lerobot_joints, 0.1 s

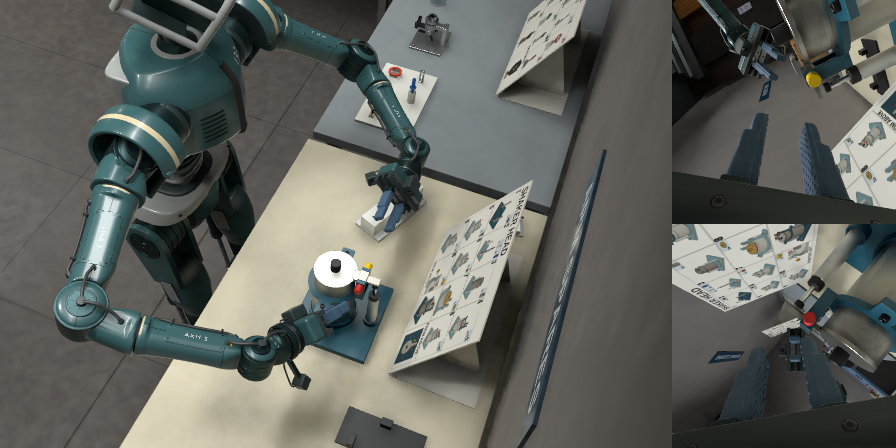R joints 57 77 -73 95 -22 47 33, 489 -276 1084, 37 87 -33, -63 -2 -78, 28. L joints 53 33 -70 82 -24 44 -48, 498 -27 1073, 2 -100 0, 65 2 -76, 28. Torso joints 495. Base. Camera 722 -957 2294, -21 57 -79, 92 38 3
{"right_j1.pos": 57.4, "right_j2.pos": 76.7, "right_j3.pos": -72.8, "right_j4.pos": 94.5, "right_j5.pos": -21.8, "right_j6.pos": 47.4, "right_j7.pos": 33.3, "right_grip.pos": 26, "left_j1.pos": 53.2, "left_j2.pos": 32.7, "left_j3.pos": -70.0, "left_j4.pos": 82.0, "left_j5.pos": -24.2, "left_j6.pos": 43.6, "left_j7.pos": -48.4, "left_grip.pos": 25, "t1.pos": 494.9, "forward.pos": 0.0, "left.pos": 0.0, "turn_left.pos": 0.0}

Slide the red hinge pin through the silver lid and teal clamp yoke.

{"done": true}
